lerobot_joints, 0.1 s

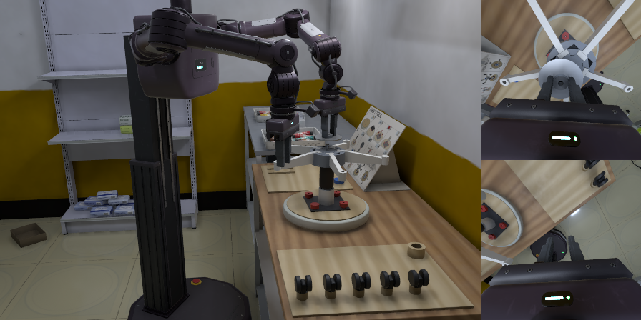R joints 106 46 -115 93 -75 10 140, 518 -258 310, 1 1 -100, -7 -100 -1, 29. L joints 101 25 -113 84 -73 12 -57, 539 129 294, 0 0 -100, -44 -90 0, 30. Torso joints 850. Base. Camera 938 -1384 693, -42 86 -30, 90 43 -3
{"right_j1.pos": 105.6, "right_j2.pos": 45.9, "right_j3.pos": -115.3, "right_j4.pos": 93.1, "right_j5.pos": -74.8, "right_j6.pos": 9.8, "right_j7.pos": 140.4, "right_grip.pos": 27, "left_j1.pos": 101.1, "left_j2.pos": 24.8, "left_j3.pos": -113.1, "left_j4.pos": 83.7, "left_j5.pos": -72.7, "left_j6.pos": 11.7, "left_j7.pos": -57.3, "left_grip.pos": 28, "t1.pos": 850.2, "forward.pos": 0.0, "left.pos": 0.0, "turn_left.pos": 0.0}

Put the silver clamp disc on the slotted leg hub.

{"right_j1.pos": 105.6, "right_j2.pos": 45.9, "right_j3.pos": -115.3, "right_j4.pos": 93.3, "right_j5.pos": -74.8, "right_j6.pos": 9.7, "right_j7.pos": 140.6, "right_grip.pos": 27, "left_j1.pos": 99.9, "left_j2.pos": 20.9, "left_j3.pos": -112.5, "left_j4.pos": 80.7, "left_j5.pos": -72.5, "left_j6.pos": 11.8, "left_j7.pos": -56.1, "left_grip.pos": 0, "t1.pos": 850.2, "forward.pos": 0.1, "left.pos": 0.1, "turn_left.pos": 0.0}
